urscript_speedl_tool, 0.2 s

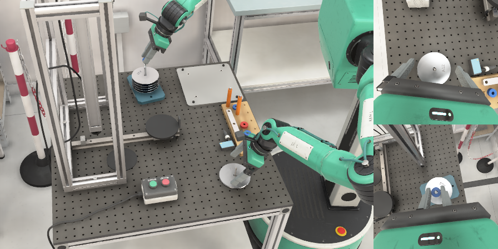R -109 1074 1404, -49 86 -10, -21 0 98, 25. L 206 1183 976, -50 86 3, 7 0 100, 110. Base. Camera 1231, 3 71 70, 100 -4 0

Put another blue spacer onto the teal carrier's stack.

speedl(in_tool([0.011, 0.016, 0.012, -0.01, -0.01, 0.01]), a=5) # right
rq_move(213) # right
speedl(in_tool([-0.016, -0.009, 0.013, 0.00, 0.00, 0.00]), a=5) # left
rq_move(0) # left
set_base([0.000, 0.000, 0.00])
